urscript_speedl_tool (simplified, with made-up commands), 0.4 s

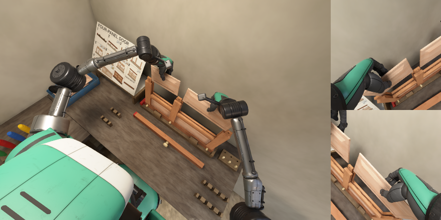R 273 560 339, -4 100 6, 35 -4 93, 7, tips 19 38 124, 21 63 125, 2 58 123, -10 40 66, -21 39 60. L 64 552 499, 8 99 -10, -68 -2 -73, 9, tips 16 -35 125, 21 -60 125, 4 -58 124, -10 -40 61, -21 -40 55. Base. Camera 964, 10 87 49, 99 -12 0

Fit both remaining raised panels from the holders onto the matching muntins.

right: speedl(in_tool([0.006, 0.001, 0.034, 0.04, -0.08, 0.00]), a=5)
right: rq_move(255)
right: set_thumb([0.000, 0.000, 0.000])
right: set_index([0.000, 0.000, 0.000])
right: set_middle([0.000, 0.000, 0.000])
right: set_ring([0.000, 0.000, 0.000])
right: set_little([0.000, 0.000, 0.000])
left: speedl(in_tool([0.010, -0.003, 0.047, -0.02, -0.15, -0.01]), a=5)
left: rq_move(255)
left: set_thumb([0.000, 0.000, 0.000])
left: set_index([0.000, 0.000, 0.000])
left: set_middle([0.000, 0.000, 0.000])
left: set_ring([0.000, 0.000, 0.000])
left: set_little([0.000, 0.000, 0.000])
set_base([0.000, 0.000, 0.000])
